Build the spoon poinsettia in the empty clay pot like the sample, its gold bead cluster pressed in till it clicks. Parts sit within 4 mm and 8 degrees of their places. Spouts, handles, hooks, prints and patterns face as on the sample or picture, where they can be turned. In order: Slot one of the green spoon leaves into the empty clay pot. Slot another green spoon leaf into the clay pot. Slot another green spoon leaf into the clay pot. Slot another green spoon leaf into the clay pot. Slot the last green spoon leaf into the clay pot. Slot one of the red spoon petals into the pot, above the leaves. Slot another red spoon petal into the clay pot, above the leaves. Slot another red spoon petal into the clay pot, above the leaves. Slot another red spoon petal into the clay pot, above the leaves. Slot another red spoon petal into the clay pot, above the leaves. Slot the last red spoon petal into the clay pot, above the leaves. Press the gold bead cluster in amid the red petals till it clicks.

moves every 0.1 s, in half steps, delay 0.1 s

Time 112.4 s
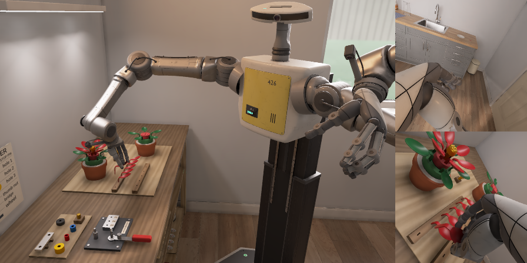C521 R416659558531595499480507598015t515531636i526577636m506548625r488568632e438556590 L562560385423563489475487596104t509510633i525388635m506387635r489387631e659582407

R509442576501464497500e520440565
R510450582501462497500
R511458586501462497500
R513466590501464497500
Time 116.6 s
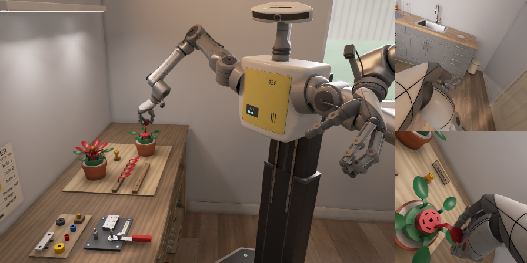C521 R429650666505593536401509491015t515531636i526577636m506548625r488568632e501531664 L562560386423563489475487596104t509510633i525388635m506387635r489387631e659581407

R502512499
R502514499
R503512501
R503510501e487500495
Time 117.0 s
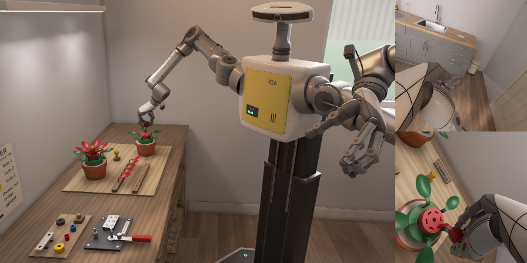C521 R429653666505593536401509490015t515531636i526577636m506548625r488568632e499532663 L562560386423563489475487596104t509510633i525388635m506387635r489387631e659581406

hold
hold
hold
Rt500497500i499502500r500502500
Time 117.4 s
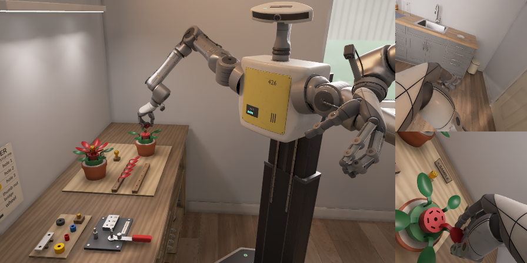C521 R429654666505593536401509490015t515531636i526577636m506548625r488568632e497532663 L562560386423563489475487596104t509510633i525388635m506387635r489387631e659581406

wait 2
Rt500497500i500502500
Ri500501500
hold
Rt500498499
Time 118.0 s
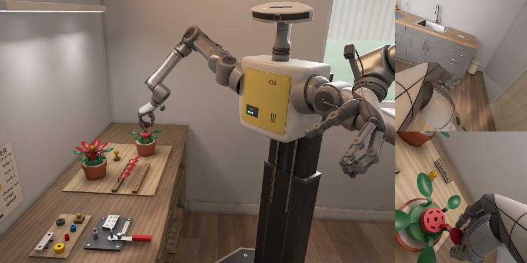C521 R429654666505593536401509490021t514526635i525580637m506548625r488570632e497532663 L562560386423563489475487596104t509510633i525388635m506387635r489387631e659581406

hold
Rt500498500
Rt500499500
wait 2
R503488501t500501499i500498499
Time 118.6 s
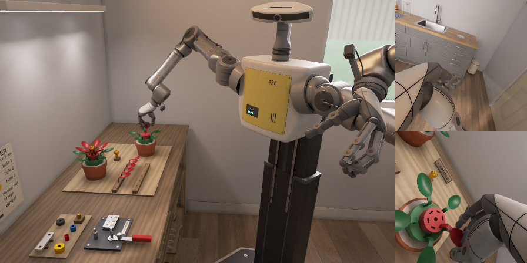C521 R429654666505593536401509490023t514524635i525580637m506548625r488570632e497532663 L562560386423563489475487596104t509510633i525388635m506387635r489387631e659581406

R502476499
R502474495
R501478487500504500500
R499486470500510500500
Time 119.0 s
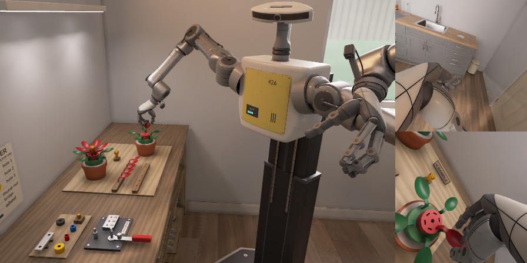C521 R429650666505593536401509491021t514525634i525578636m506548625r488570632e500531663 L562560386423563489475487596104t509510633i525388635m506387635r489387631e659581406

R495496450500516500500
R490500433498526501500e462510487
R489498420498534501500e445506477
R489498416500536500500
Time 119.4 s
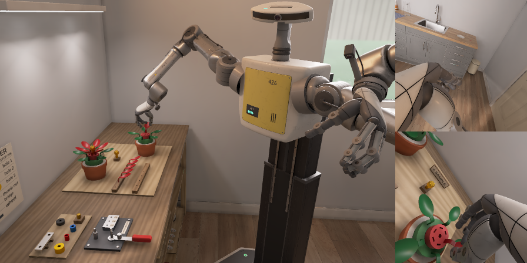C521 R427649654510594534401509506021t514525634i525578636m506548625r488570632e496532662 L562560386423563489475487596104t509510633i525388635m506387635r489387631e659581406

R491500413500538500500
R491502413498538501500
R489502416498538501500
R489502416500538500500
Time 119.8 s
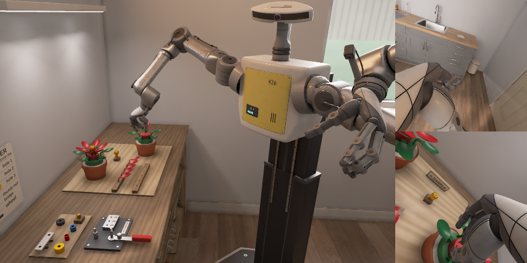C521 R425650635519594529406508534021t514525634i525578636m506548625r488570632e482534655 L562560386423563489475487596104t509510633i525388635m506387635r489387631e659581407

R489502416500538500500
R491504415498538501500
R491506413498538501500
R489508416500538500500e431516420
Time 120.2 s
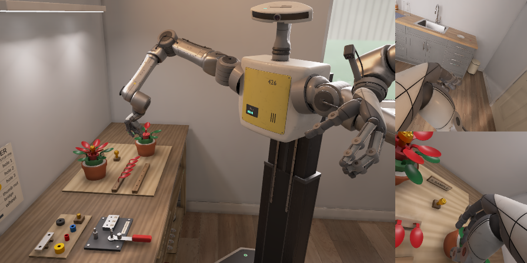C521 R423651616525594521420508559021t514525634i525578636m506548625r488570632e466537642 L562560386423563489475487596104t509510633i525388635m506387635r489387631e659581407

R490508418500538500500
R490510418498538501500
R492514417498538501500
R492516417501538502500
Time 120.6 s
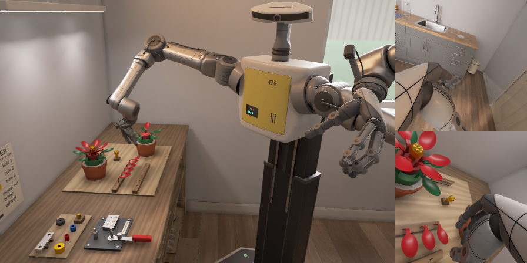C521 R420653600529595514437508577021t514525634i525578636m506548625r488570632e452541626 L562560385423563489475487596104t509510633i525388635m506387635r489387631e659581407

R491518419501538502500
R491524419498538501500
R493530423498538501500
R493538429499536503500
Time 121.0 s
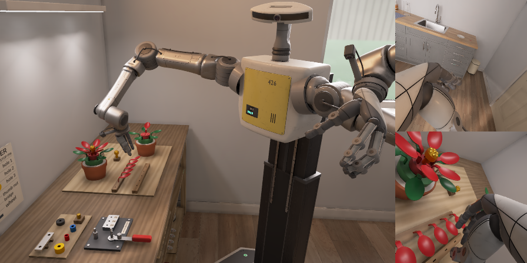C521 R418658580532595504465508593021t514525634i525578636m506548625r488570632e444548610 L562560385423563489475487596104t509510633i525388635m506387635r489387631e659581407

R493544436499534503500
R495552450498530501500
R497556467498522501500
R500548485499512503500
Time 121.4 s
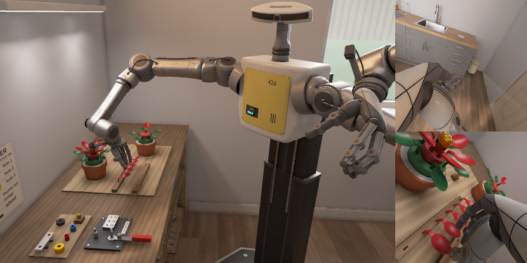C521 R416667567531595497487507599021t514525634i525578636m506548625r488570632e439559597 L562560385423563489475487596104t509510633i525388635m506387635r489387631e659581407

R500532496
R503516501
hold
R501498502
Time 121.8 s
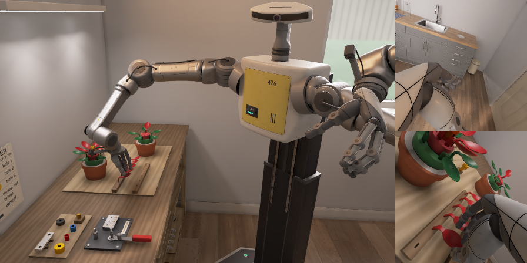C521 R416675565530595495492507599021t514525634i525578636m506548625r488570632e439566593 L562560386423563489475487596104t509510633i525388635m506387635r489387631e659582407

hold
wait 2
R501508502
R501516502
R501520502502500499500
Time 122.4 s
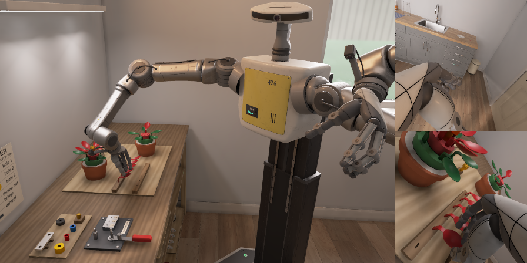C521 R416676565530595495492508599021t514525634i525578636m506548625r488570632e439566593 L562560385423563489475487596104t509510633i525388635m506387635r489387631e659582407

R501518502
R503514501500500500500
R503510501
R501506502
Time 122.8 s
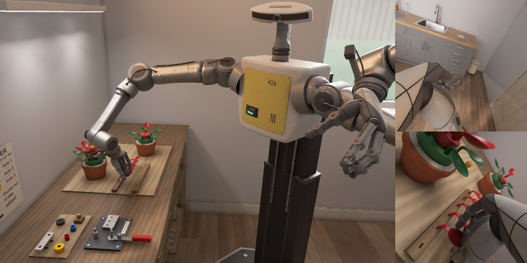C521 R416680565530595496492507599021t514525634i525578636m506548625r488570632e439569591 L562560385423563489475487596104t509510633i525388635m506387635r489387631e659581407

hold
hold
hold
Rt500501501i501498500r500498500
hold
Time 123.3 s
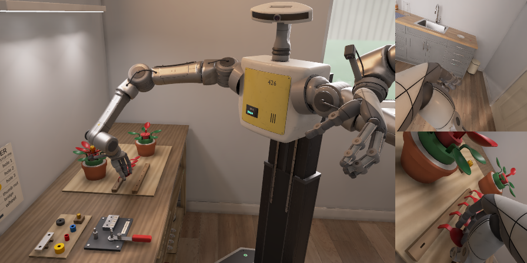C521 R416681565530595496492507599021t514525634i525578636m506548625r488570632e439570591 L562560385423563489475487596104t509510633i525388635m506387635r489387631e659582407

hold
Rt500503500i500498500r500498500
Rt501504500
Rr500498500
Rt501503500i499498500
Rt501504500
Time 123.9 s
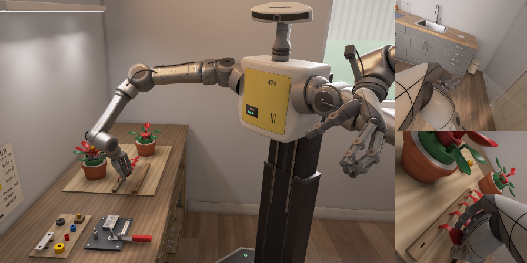C521 R416681565530595496492507599017t515528635i525575636m506548625r488566632e439570591 L562560385423563489475487596104t509510633i525388635m506387635r489387631e659582407

Rr500498500
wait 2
R503488501e499490498
R503476501e499478498
R501466502e499474503
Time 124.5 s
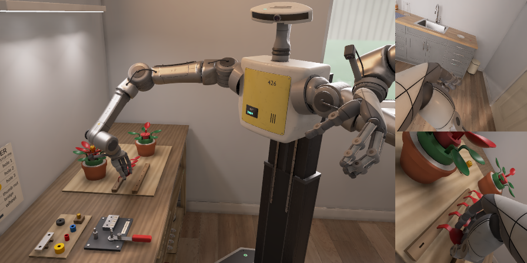C521 R416680565530595496492507599017t515528635i525575636m506548625r488566633e438569591 L562560385423563489475487596104t509510633i525388635m506387635r489387631e659582407

R502462504e499480509
R502456506500504500500e500478515
R500446504500508500500e502468514
R502448510499518498500
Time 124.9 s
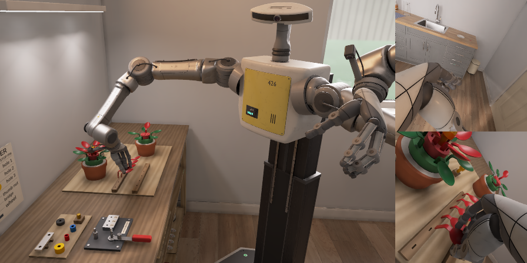C521 R416671565530595495494507600017t515529635i525575636m506548625r488566632e438563594 L562560386423563489475487596104t509510633i525388635m506387635r489387631e659582406

R502452514499530498500
R502462521499536498500
R500464522499538498500
R503468523499538498500
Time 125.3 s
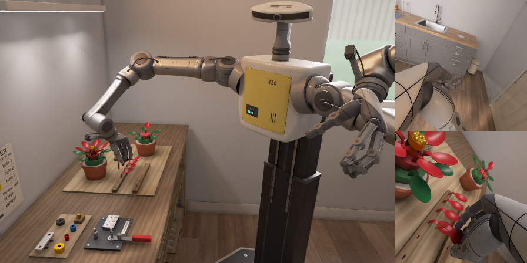C521 R416661568528595488515508599017t515529635i525575636m506548625r488566632e440558600 L562560385423563489475487596104t509510633i525388635m506387635r489387631e659582407

R503470524500538500500
R502470527500538500500
R502472527499536498500
R502478527499532498500m500499500
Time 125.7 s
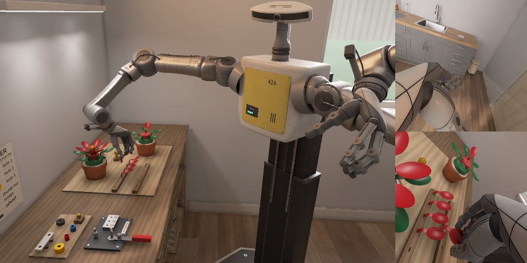C521 R416655573524595481543507590017t515529635i525575636m506548625r488565632e442555607 L562560386423563489475487596104t509510633i525388635m506387635r489387631e659582407

R503482524499526498500r500499500
R502488516500520500500
R503492512500514500500
R502496506r500499500
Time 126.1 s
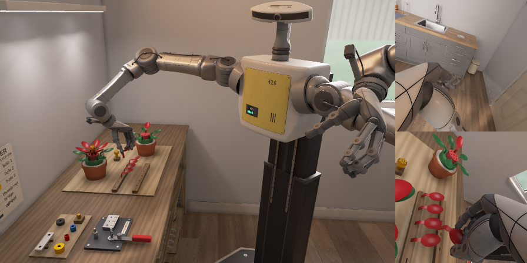C521 R416652577521595476558507581016t515529635i525575636m506548625r488565632e444554613 L562560386423563489475487596104t509510633i525388635m506387635r489387631e659581407

R501496502
hold
hold
R503496507500506500500
R503492514500514500500
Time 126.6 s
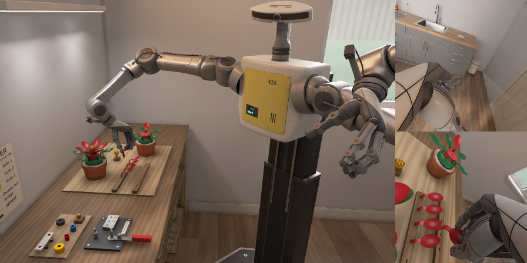C521 R416651577521595476559507580016t515529635i525575636m506547625r488565633e444554614 L562560386423563489475487596104t509510633i525388635m506387635r489387631e659581407

R502486521498522501500
R502484527498530501500
R505482533500534500500
R506482536499538498500
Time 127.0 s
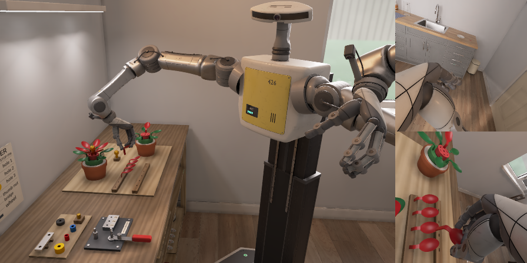C521 R416649581516595473571508570016t515529635i525575636m506547625r488565633e447553619 L562560386423563489475487596104t509510633i525388635m506387635r489387631e659581407

R504482537497540499500
R502484538498540501500
R504484537500538500500
R504486537499538498500e521488530
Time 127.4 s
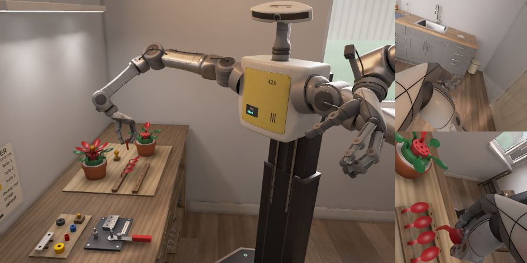C521 R416646588508595469588508546016t515529635i525575636m506547625r488565633e451550627 L562560386423563489475487596104t509510633i525388635m506387635r489387631e659581407

R504488537497538499500e523482530
R504486537498540501500e524486533
R505486539500540500500
R505488539500538500500
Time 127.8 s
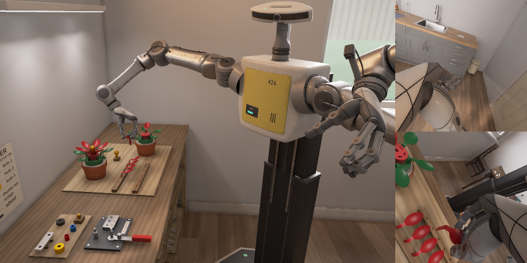C521 R417643596499594467598508519016t515529635i525575636m506547625r488565633e457547635 L562560386423563489475487596104t509510633i525388635m506387635r489387631e659581407

R504490537498538501500
R504490537498538501500
R505492539498540501500
R504492537498540501500
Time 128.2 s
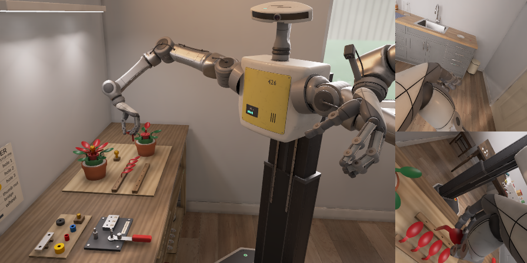C521 R417641604490594468599508490016t515529635i525575636m506547625r488565633e463544642 L562560386423563489475487596104t509510633i525388635m506387635r489387631e659581407

R504492537500538500500
R506492536500538500500
R506492536498540501500
R504492537499540503500
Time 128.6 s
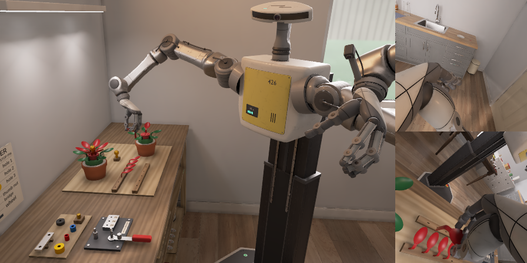C521 R417640612481594473592508462016t515529635i525575636m506547625r488565633e469541647 L562560386423563489475487596104t509510633i525388635m506387635r489387631e659581407

R504492537501538502500
R504492537500538500500
R504494537498538501500
R504496537498538501500
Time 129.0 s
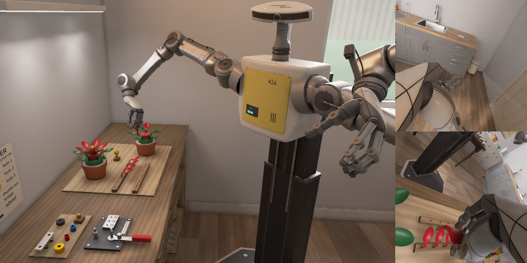C521 R417638620473594480577508436016t515529635i525575636m506547625r488565633e476537652 L562560386423563489475487596104t509510633i525388635m506387635r489387631e659581407

R505494535499538503500
R504494537501540502500
R504494537501540502500
R504496535498538501500
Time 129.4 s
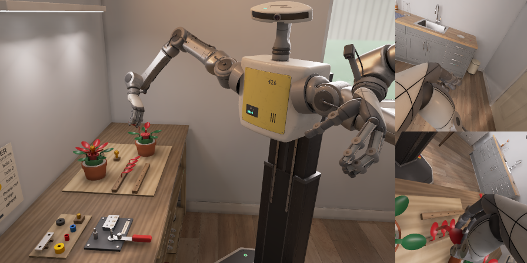C521 R417638627468594486558508419016t515529635i525575636m506547625r488565633e482533655 L562560386423563489475487596104t509510633i525388635m506387635r489387631e659581407

R504496535498538501500
R504496535501538502500e529488512
R504496537501540502500
R504496535501540502500
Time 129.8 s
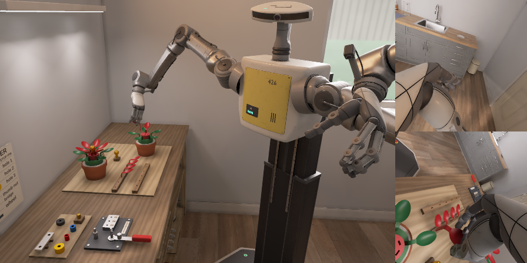C521 R418637637465594497529508405016t515529635i525575636m506547625r488565633e488530657 L562560386423563489475487596104t509510633i525388635m506387635r489387631e659581407

R502496536501540502500
R502498536501538502500
R502496536501538502500
R504498535501538502500
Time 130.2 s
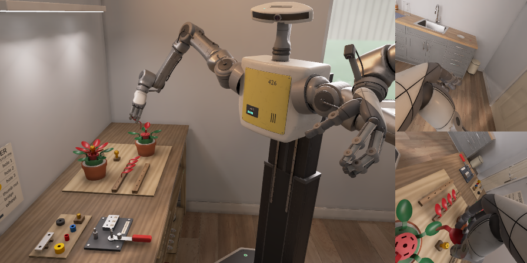C521 R418637644465594507503508400016t515529635i525575636m506547625r488565633e493527659 L562560386423563489475487596104t509510633i525388635m506387635r489387631e659581406

R504498535501540502500
R502498536501538502500
R501496540500534500500
R501498540500528500500
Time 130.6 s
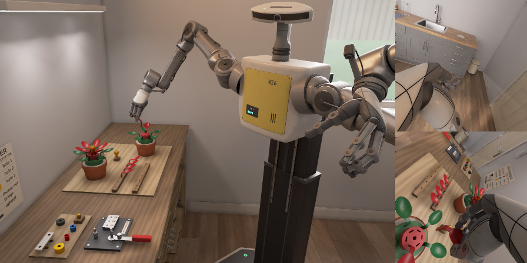C521 R418637653469593518471509405016t515529635i525575636m506547625r488565633e498525660 L562560386423563489475487596104t509510633i525388635m506387635r489387631e659581406

R502498538501518502500
R502498532501508502500
R502498521
hold
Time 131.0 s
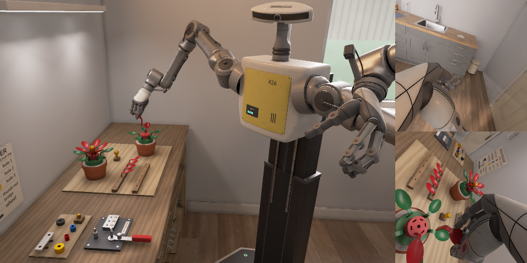C521 R418637660471593522458508410016t515529635i525575636m506547625r488565633e499525661 L562560386423563489475487596104t509510633i525388635m506387635r489387631e659581406

hold
hold
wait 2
R504496498
hold
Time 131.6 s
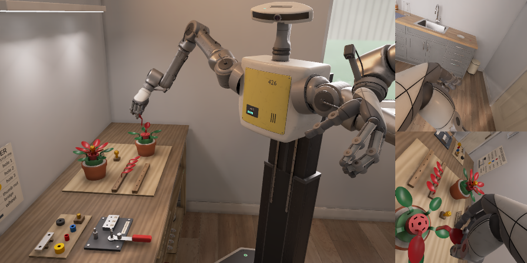C521 R418637662471593522457509410016t515529635i525575636m506547625r488565633e499525661 L562560386423563489475487596104t509510633i525388635m506387635r489387631e659581406

hold
hold
R501508502500502496500
R500518500500504489500
R497526499500504485500
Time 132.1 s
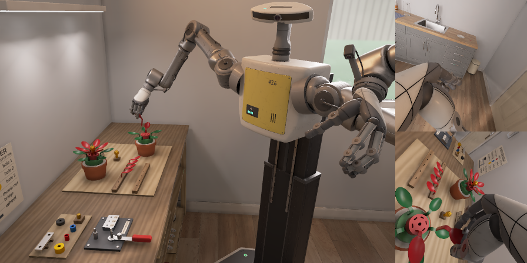C521 R418637662473593523457509410016t515529635i525575636m506547625r488565633e498525660 L562560386423563489475487596104t509510633i525388635m506387635r489387631e659581406

R497528499500504483500
R500530500499504487500
R502528499500502494500
R503524501
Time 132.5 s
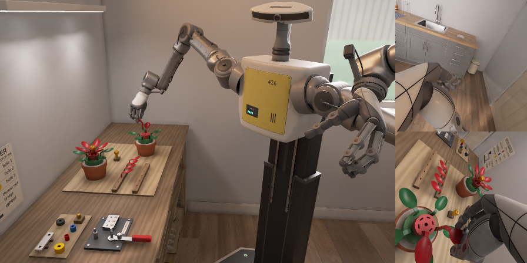C521 R418644661484596523456514411016t515529635i525575636m506547625r488565633e491528658 L562560386423563489475487596104t509510633i525388635m506387635r489387631e659581406

R503520501
R503516501
R502514499
R502508499
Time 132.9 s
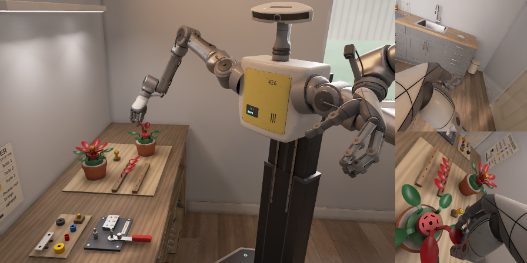C521 R418649662485596523455514412016t515529635i525575636m506547625r488565633e488531657 L562560386423563489475487596104t509510633i525388635m506387635r489387631e659581406

hold
hold
R504502500
R503508501
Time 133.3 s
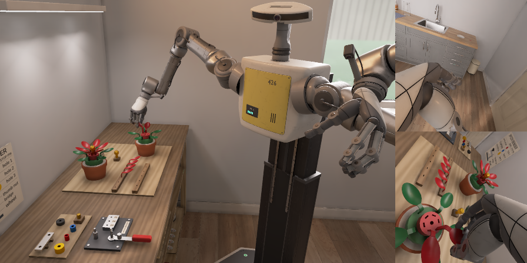C521 R418650662485596523456514412016t515529635i525575636m506547625r488565633e487531657 L562560386423563489475487596104t509510633i525388635m506387635r489387631e659581406

R502512499
R502514499
R502512499
R502508499
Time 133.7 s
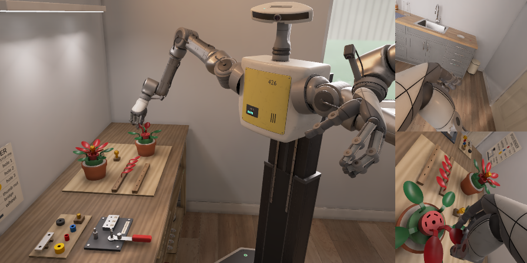C521 R418653662485596523455514412016t515529635i525575636m506547625r488565633e485533657 L562560386423563489475487596104t509510633i525388635m506387635r489387631e659581406

R503504501
hold
hold
hold
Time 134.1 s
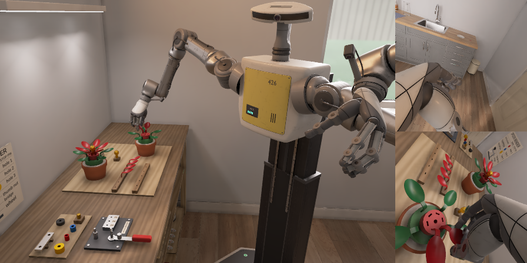C521 R418654662485596523456514412016t515529635i525575636m506547625r488565633e484534656 L562560386423563489475487596104t509510633i525388635m506387635r489387631e659581406

Rt500497500i500502500m500501500r500502500
Rm500502500
Rt500498499i500502500m500501500
Rt500497500r500502500
Rt499496500i500499500r500502500
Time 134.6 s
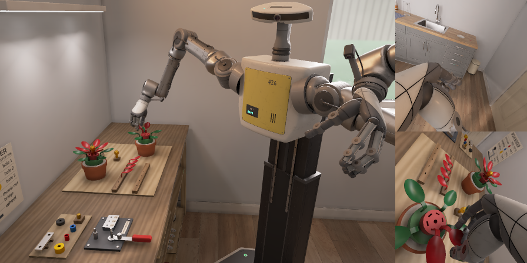C521 R418654662485596523456514412021t515526635i525578636m506549625r488567633e484534656 L562560386423563489475487596104t509510633i525388635m506387635r489387631e659581406

Rt499495500i500499500r500502500
Rr500502500
Rt500499500i500501500
Rt500502500r500502500
hold
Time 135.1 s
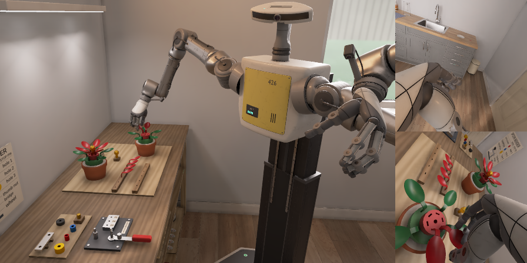C521 R418654662485596523456514412025t514522635i525578636m506549625r488570633e484534656 L562560386423563489475487596104t509510633i525388635m506387635r489387631e659581406

hold
R504486498t500502499r500500499
R504474498i500500499e509484501
R503466497500496500500
R503466490500488500500
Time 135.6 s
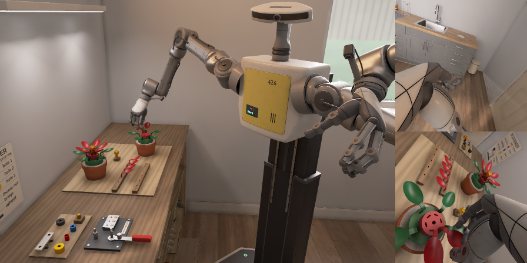C521 R418652661485596523455514412022t514525634i525578636m506549625r488570632e486532657 L562560386423563489475487596104t509510633i525388635m506387635r489387631e659581406

R502474480500480500500
R505486474500472500500
R502492469498466501500
R502496469498464501500
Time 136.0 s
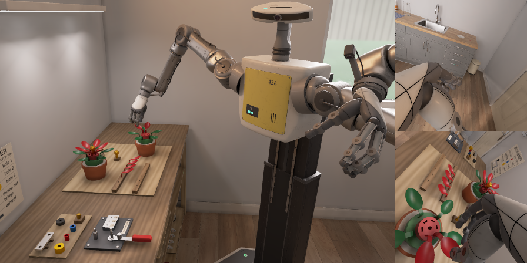C521 R418647657481596521468515406022t514525634i525578635m506549625r488570632e487529657 L562560386423563489475487596104t509510633i525388635m506387635r489387631e659581407

R502498469498462501500
R502498469498460501500
R504498468498460501500
R504500468500462500500
